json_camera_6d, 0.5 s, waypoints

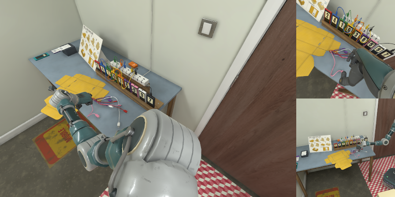R -392 36 841, -19 55 81, 55 -63 55, 23, tips 17 21 106, 16 73 108, 6 43 74, -10 41 66, -21 39 59. Base. Head -80 49. Camera 1601, 0 -66 -75
{"arm": {"position": [-0.392, 0.036, 0.841], "rotation": [-0.817, -0.547, 0.184, 0.546, -0.630, 0.552], "gripper": 0.023, "thumb": [0.017, 0.021, 0.106], "index": [0.016, 0.073, 0.108], "middle": [0.006, 0.043, 0.074], "ring": [-0.010, 0.041, 0.066], "little": [-0.021, 0.039, 0.059]}, "base": [0.000, 0.000, 0.000], "head": [-1.393, 0.852]}

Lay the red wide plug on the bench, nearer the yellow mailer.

{"arm": {"position": [-0.364, 0.036, 0.855], "rotation": [-0.830, -0.494, 0.259, 0.546, -0.628, 0.554], "gripper": 0.017, "thumb": [0.017, 0.026, 0.105], "index": [0.017, 0.068, 0.106], "middle": [0.006, 0.043, 0.073], "ring": [-0.010, 0.041, 0.065], "little": [-0.021, 0.039, 0.059]}, "base": [0.001, -0.001, 0.000], "head": [-1.393, 0.852]}
